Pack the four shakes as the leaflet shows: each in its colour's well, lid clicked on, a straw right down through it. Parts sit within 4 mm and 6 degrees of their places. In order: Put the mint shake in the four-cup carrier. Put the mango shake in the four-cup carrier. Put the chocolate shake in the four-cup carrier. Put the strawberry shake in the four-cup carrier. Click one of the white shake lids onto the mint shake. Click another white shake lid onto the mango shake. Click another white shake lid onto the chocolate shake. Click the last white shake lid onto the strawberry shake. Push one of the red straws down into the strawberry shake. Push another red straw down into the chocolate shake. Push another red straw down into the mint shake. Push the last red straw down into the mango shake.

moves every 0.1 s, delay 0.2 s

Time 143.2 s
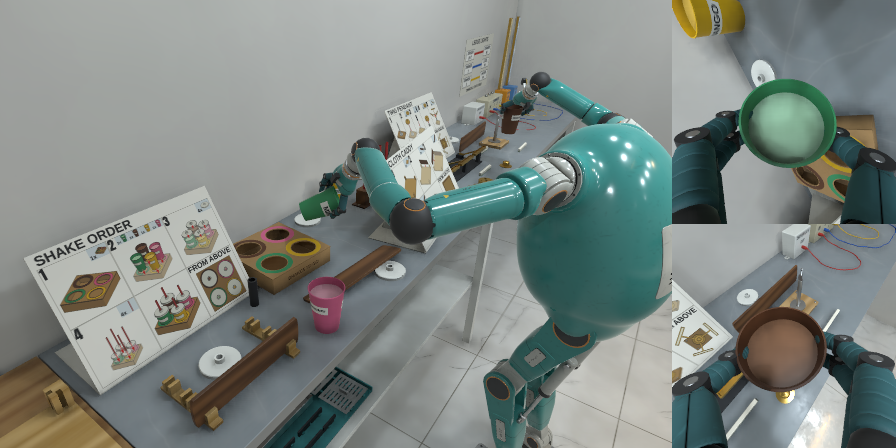C529 R683621728494565575600500507071t500453646i512542647m488541647e736611636 L491641550457578545533560427070t500547645i512459646m488461646e537608453

L499497499510485497500e502504497
L500498499510485496500
L499497500510485496500
L499498500510485496500
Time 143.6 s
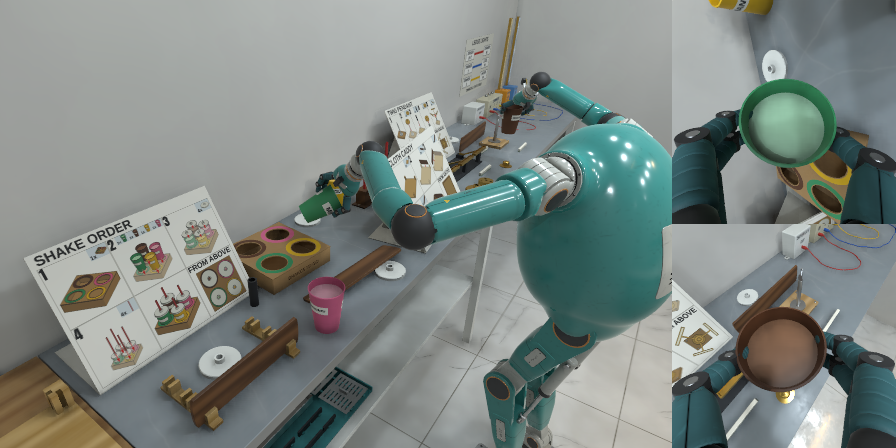C529 R683621728494565575600500507071t500453646i512542647m488541647e736611636 L491640550451574546551567446070t500547645i512459646m488461646e538610452

L500497500510485497500
L500497499510485497500
L499497499510485496500
L500498500510485496500
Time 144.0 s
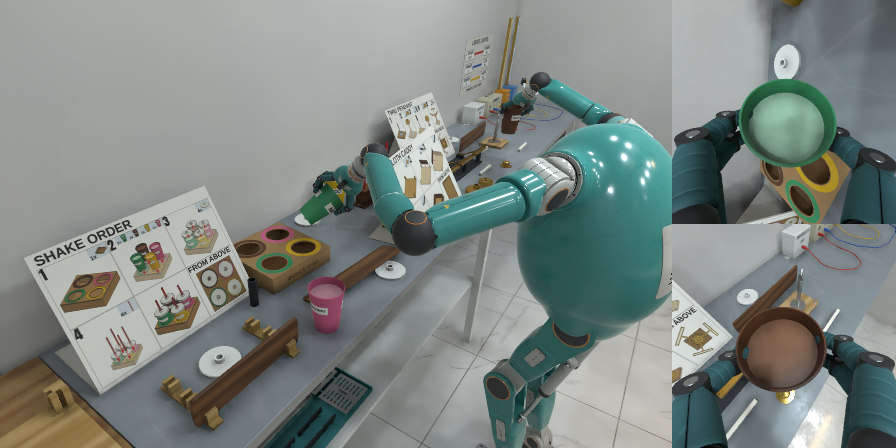C529 R683621728494566575600500507071t500453646i512542647m488541647e736611636 L490639551445570545564570470070t500547645i512459646m488461646e538615453

L500497501510485496500
L499497500510485497500
L499497500510485497500
L500498500511486496500
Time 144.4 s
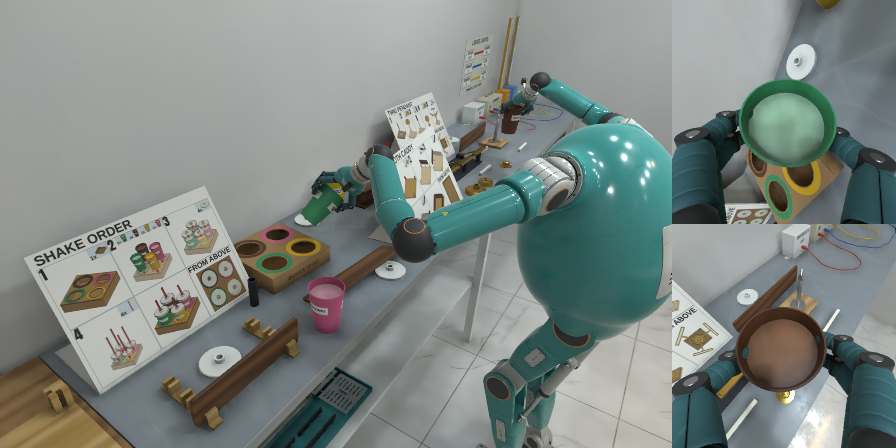C529 R683621728494566575600500507071t500453646i512542647m488541647e736611636 L490638551439567543573569496070t500547645i512459646m488461646e538620455

L500498500511486495500
L500498500511486495500
L499497500512487495500e501510506
L499498499512487495500
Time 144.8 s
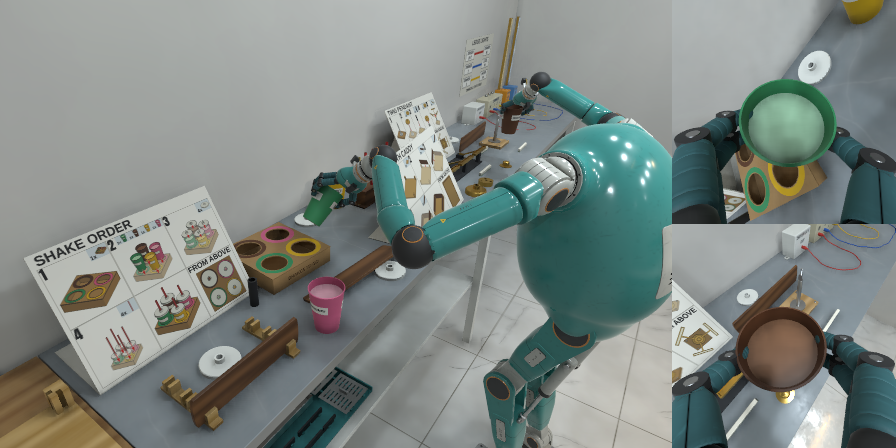C529 R683621728494566575600500507071t500453646i512542647m488541647e736611636 L489637550435564540575562523070t500547645i512459646m488461646e539626458

L500498499511487495500
L500497500512487495500
L500497501512487495500
L500498500511487494500
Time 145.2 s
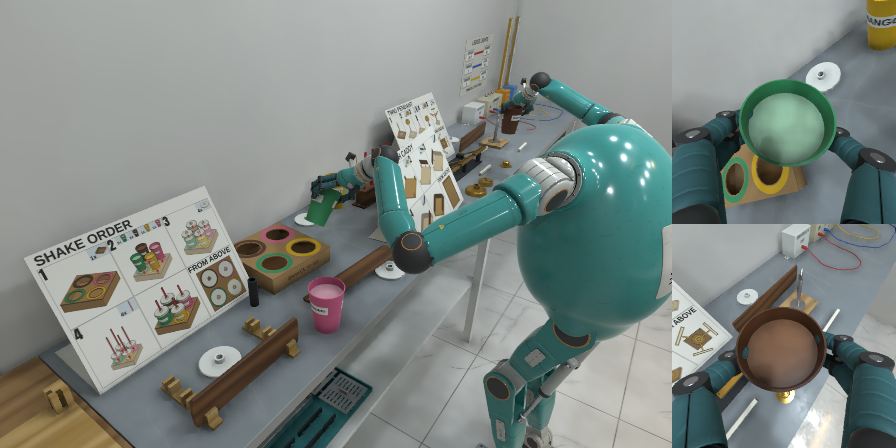C529 R683621728494565575600500507071t500453646i512542647m488541647e736611636 L489637550432562538572550548070t500547645i512459646m488461646e540631461

L499497500511487495500
L499498500512486495500
L500498500512486495500
L500497500512487495500e502508510
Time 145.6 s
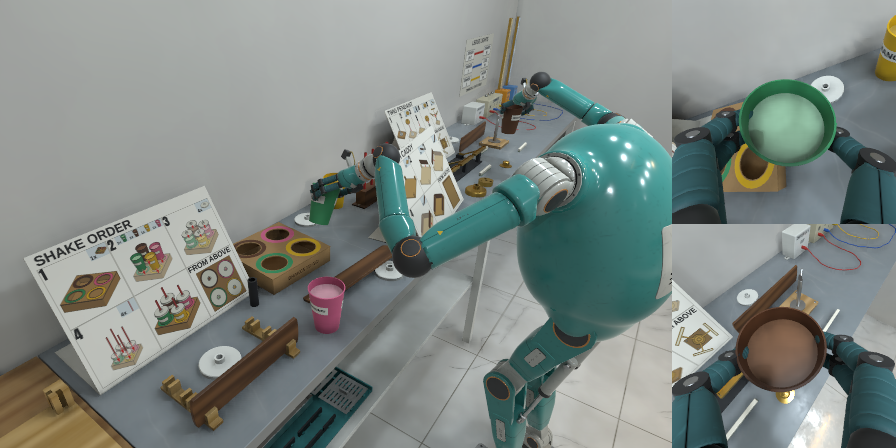C529 R683621728494565575600500507071t500453646i512542647m488541647e736611636 L488636550430561535564534569070t500547645i512459646m488461646e541637466

L500497500512487495500
L499498500511487494500
L499498500510488495500
L500498500509489496500
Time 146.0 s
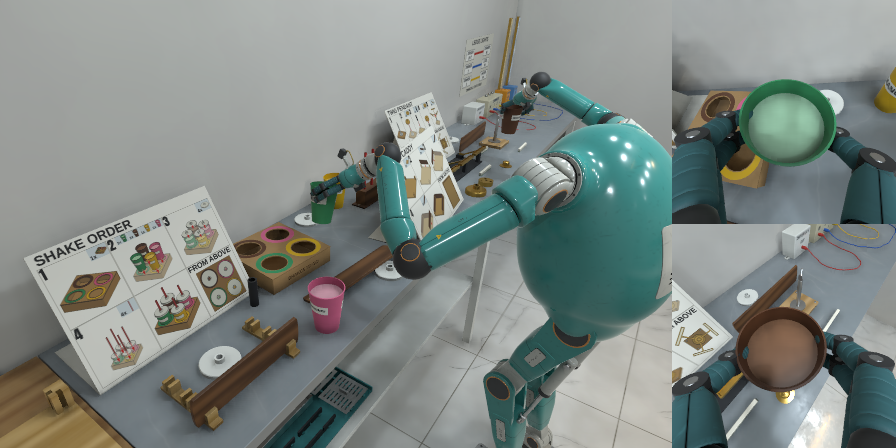C529 R683621728494565575600500507071t500453646i512542647m488541647e736611636 L488635550428561532551515585070t500547645i512459646m488461646e542641471

L500498500508491496500
L500498499506494497500
L500499499504496498500
L500499499502497499500
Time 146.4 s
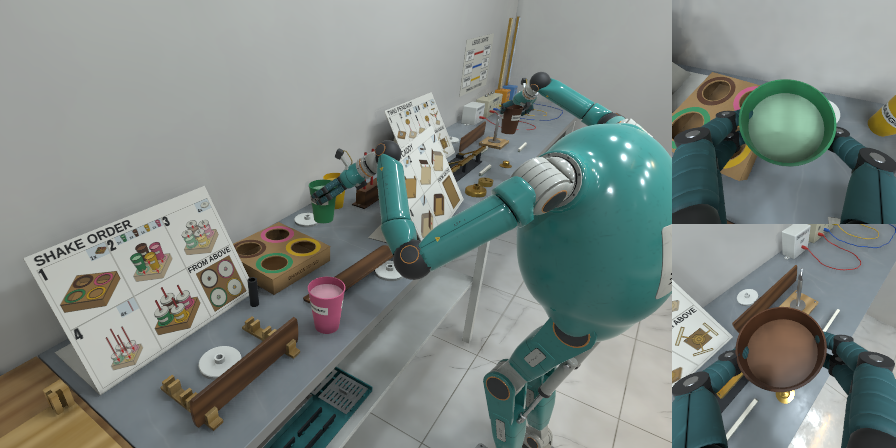C529 R683621728494566575600500507071t500453646i512542647m488541647e736611636 L488635551427562530538500593070t500547645i512459646m488461646e543644475

L500499500502498500500
L500499500501499500500
L501499500501499500500
hold
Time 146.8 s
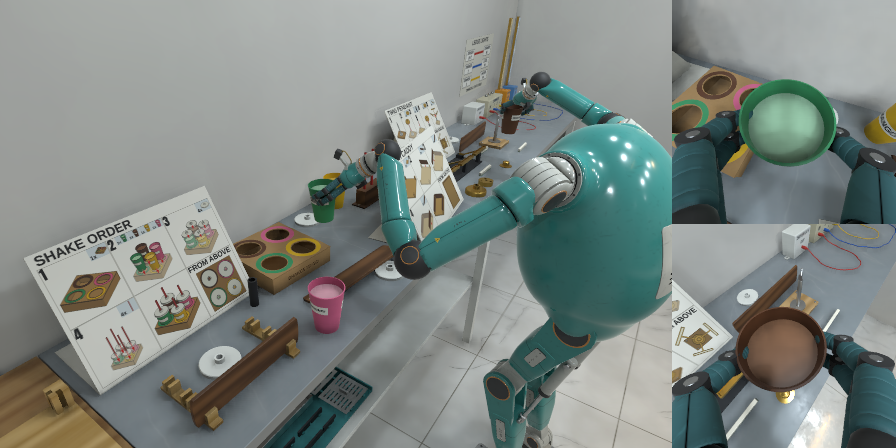C529 R683621728494566575600500507071t500453646i512542647m488541647e736611636 L488635550427562529534496594070t500547645i512459646m488461646e543645475

hold
hold
L497499496500499500500
L494499491500497500500
L489500483500494500500
